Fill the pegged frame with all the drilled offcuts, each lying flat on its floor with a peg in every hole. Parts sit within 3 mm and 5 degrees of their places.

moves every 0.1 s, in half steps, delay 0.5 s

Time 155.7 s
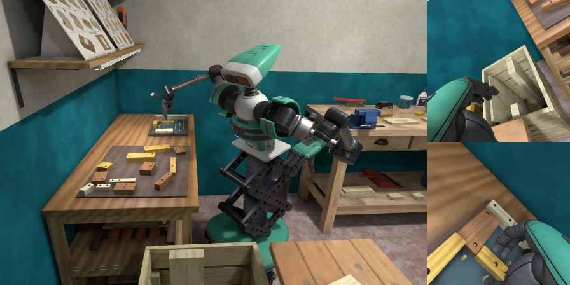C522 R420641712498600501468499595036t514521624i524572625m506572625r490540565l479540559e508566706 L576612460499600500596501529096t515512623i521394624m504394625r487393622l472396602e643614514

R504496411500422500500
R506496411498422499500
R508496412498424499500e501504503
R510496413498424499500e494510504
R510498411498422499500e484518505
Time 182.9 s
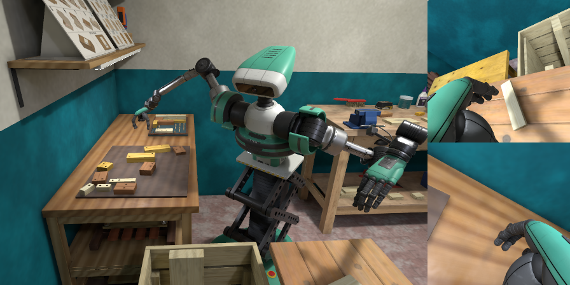C522 R393639644499600501402499517065t515506625i524586625m507587625r490540566l479539559e491551635 L617612421499600500585501553096t515512623i521394624m504394625r487393622l472396602e669614491

R474502361500454500500
R476504362500458500500
R480504363498460499500
R482504362498464499500
R485504360497468501500
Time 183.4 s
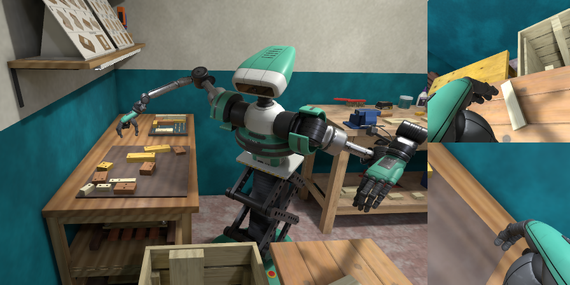C522 R383638610499600500405500468065t515506625i524586625m507587625r490540566l479539559e483564638 L617612421499600500585501553096t515512623i521394624m504394625r487393622l472396602e669614491

R487506359499470502500
R491506360499472502500
R491506360499476502500
R491504360498478499500
R492506358498476499500
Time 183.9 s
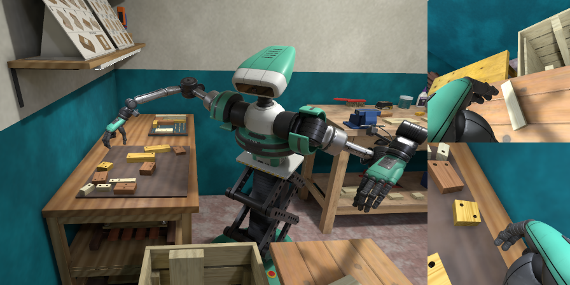C522 R377639576500600500423501436065t515506625i524586625m507587625r490540566l479539559e467577631 L617612421499600500585501553096t515512623i521394624m504394625r487393622l472396602e669614491

R494506357499476502500
R494506357499476502500
R495508362499476502500
R493512367499476502500
R495520393499482502500
